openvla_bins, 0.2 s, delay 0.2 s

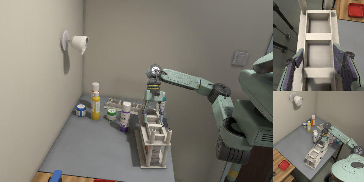R 82 146 1194, -3 99 -16, -99 -5 -15, 67. Base. Camera 800, 11 -90 -43

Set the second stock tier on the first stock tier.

128 128 128 128 128 128 165 128 128 128
